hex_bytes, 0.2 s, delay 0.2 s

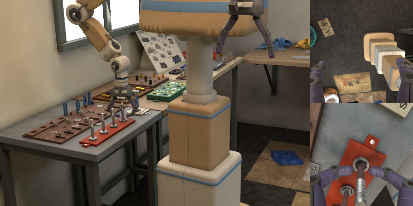R -158 624 1773, 0 100 0, 100 0 -8, 26, tips 0 -22 130, 0 21 131. L 232 226 1147, 0 100 0, -84 0 54, 126, tips 0 75 146, 0 -74 147. Base. Camera 641, -1 30 95, 100 3 0

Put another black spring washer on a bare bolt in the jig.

80A7FE62C80B7EE81ACBB800800800800800800800800800800800800000800800800800800800800800800
